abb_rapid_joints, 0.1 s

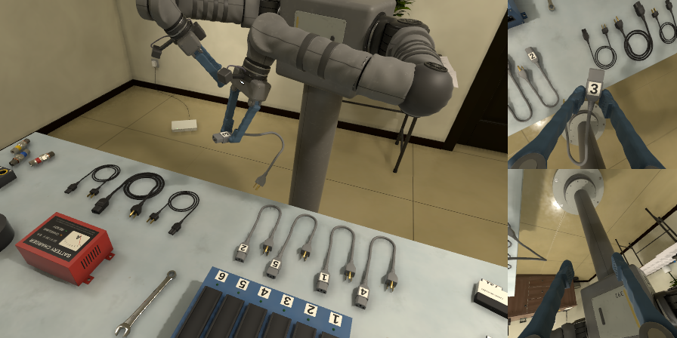R joints 99 40 -87 97 -93 132 -129, 395 -143 317, -57 20 -80, -50 -85 15, 66. L joints 91 30 -82 112 -132 101 -142, 517 30 239, 28 -19 -94, -24 -96 13, 24. Camera 1011 527 667, -60 -51 -61, -66 75 3
T_ROB_R: MoveAbsJ [98.8,40.2,-86.6,97.2,-92.7,131.8,-129.2], vmax, fine, tool0;
T_ROB_R: g_MoveTo 66.4;
T_ROB_L: MoveAbsJ [91.1,30.5,-81.9,112.3,-131.8,101.4,-142.5], vmax, fine, tool0;
T_ROB_L: g_MoveTo 24.2;

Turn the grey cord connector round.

T_ROB_R: MoveAbsJ [93.2,35.8,-86.9,85.0,-88.0,132.4,-130.7], vmax, fine, tool0;
T_ROB_R: g_MoveTo 60.4;
T_ROB_L: MoveAbsJ [89.2,35.0,-78.7,122.2,-129.6,96.7,-147.2], vmax, fine, tool0;
T_ROB_L: g_MoveTo 0.2;
